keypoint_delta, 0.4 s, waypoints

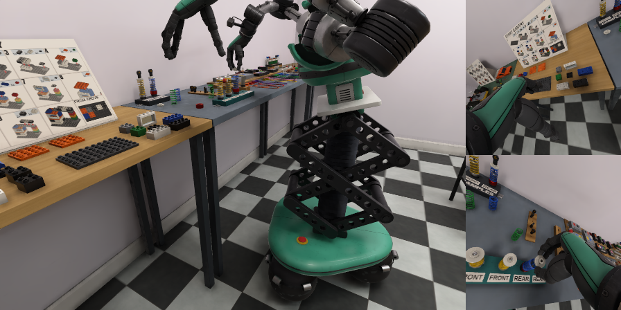R 9 106 1177, 0 100 0, -61 0 79, 24, tips 15 26 125, 24 65 126, 6 65 126, -9 41 65, -21 39 58. L -85 21 634, 1 100 1, 99 -1 -11, 96, tips 15 12 123, 21 -106 124, 4 -106 125, -13 -107 122, -28 -104 102. Base. Camera 1042, -1 41 91, 100 3 0

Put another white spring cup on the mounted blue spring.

R502504500493501505499500498t500503500i500499500m500498499r500500500l500500500 L501501500498501500499499502 B500500500
